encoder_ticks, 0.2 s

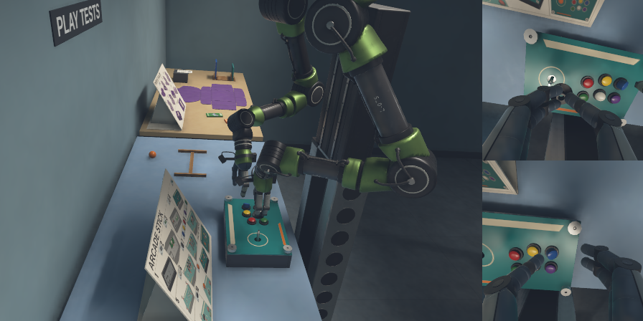R joints -30 -38 124 38 -71 107, 191 -81 132, 0 0 -100, 9 -100 0, 56, tips 0 -37 146, 12 36 146, -12 36 147. L joints -35 -44 130 36 -64 115, 164 92 153, 0 0 -100, 0 -100 0, 3, tips 0 12 145, 12 -9 146, -12 -9 146. Torso joints 844. Base. Camera 434 1018 820, -19 -87 -46, -98 17 8
1703,1613,3460,2481,1243,3270,56,0,-37,146,12,36,146,-12,36,147,1651,1542,3525,2453,1315,3360,3,0,12,145,12,-9,146,-12,-9,146,844,0,0,2048

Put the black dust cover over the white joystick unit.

1703,1613,3460,2481,1243,3270,56,0,-37,146,12,35,147,-12,35,147,1652,1542,3525,2453,1315,3360,0,0,6,142,12,-3,143,-12,-3,143,844,0,1,2106
